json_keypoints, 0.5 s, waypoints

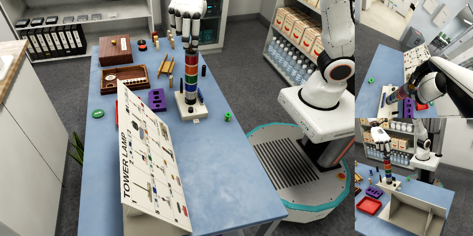R 629 -104 301, 4 3 -100, 49 87 5, 16, tips 21 48 176, 34 86 177, 9 86 177, -15 61 79, -31 59 72. Base. Camera 862 634 710, -16 -68 -71, -97 24 -2
{"arm": {"points": [624.3, -107.5, 420.9, 619.5, -119.4, 300.2, 637.5, -87.7, 301.8], "thumb": [21.1, 48.2, 176.3], "index": [33.8, 85.7, 177.4], "middle": [8.9, 86.3, 176.9], "ring": [-14.7, 61.2, 79.3], "little": [-31.2, 59.3, 72.1]}, "base": [0.0, 0.0, 0.000]}

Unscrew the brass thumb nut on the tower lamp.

{"arm": {"points": [629.9, -109.7, 423.6, 627.3, -116.2, 303.1, 631.0, -91.2, 304.3], "thumb": [21.7, 55.9, 174.0], "index": [32.7, 83.4, 176.6], "middle": [8.9, 83.9, 176.0], "ring": [-15.1, 61.7, 78.9], "little": [-30.3, 58.9, 72.5]}, "base": [-0.2, 0.2, 0.000]}
